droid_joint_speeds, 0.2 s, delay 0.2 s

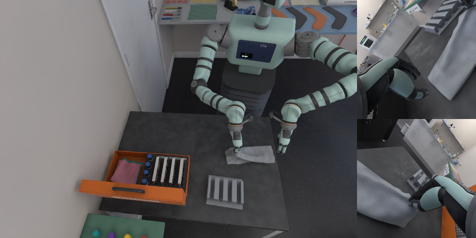R joints 63 17 -42 79 52 -90 67, 602 13 89, 5 2 -100, 96 28 5, 0, tips 13 34 104, 17 39 104, 5 40 106. L joints 97 64 -107 114 62 -66 118, 528 207 79, 2 0 -100, -99 -12 -2, 34, tips 13 -16 104, 17 -63 105, 4 -62 105. Torso joints 244. Base. Camera 1118 -35 1010, -54 -25 -80, -32 94 -8

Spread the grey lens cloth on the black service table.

[-0.03, 0.03, 0.01, 0.11, -0.01, -0.05, 0.04, 0.99, 0.000, 0.000, 0.000, 0.000, 0.000, 0.000, 0.000, 0.000, 0.000, 0.00, 0.00, 0.00, 0.00, 0.00, 0.00, 0.00, 0.57, 0.000, 0.000, 0.000, 0.000, 0.000, 0.000, 0.000, 0.000, 0.000, 0.000, 0.000, 0.000, 0.00]
